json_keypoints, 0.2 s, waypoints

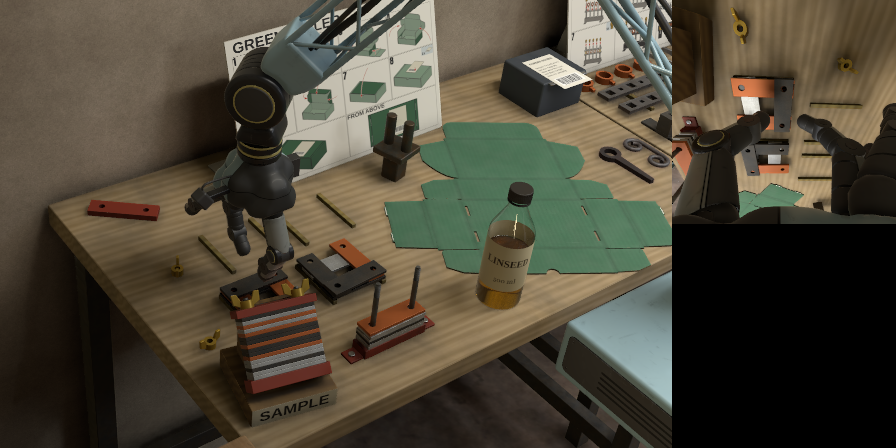R 595 405 75, 3 -1 -100, 100 1 3, 37, tips 0 -32 176, 30 124 157, 0 28 178, -30 123 158. Base. Camera -396 1070 1030, 62 -51 -60, -58 -81 8
{"arm": {"points": [592.2, 407.3, 195.0, 567.0, 405.3, 74.3, 623.6, 405.7, 75.8], "thumb": [0.0, -31.5, 176.0], "index": [30.3, 124.3, 156.9], "middle": [0.0, 28.4, 177.6], "ring": [-30.3, 123.3, 158.3]}, "base": [0.0, 0.0, 0.000]}

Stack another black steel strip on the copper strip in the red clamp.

{"arm": {"points": [592.7, 406.1, 185.9, 568.5, 405.7, 65.1, 625.0, 406.0, 66.9], "thumb": [0.0, -31.4, 176.1], "index": [30.3, 123.8, 157.6], "middle": [0.0, 28.8, 177.7], "ring": [-30.3, 124.9, 157.2]}}
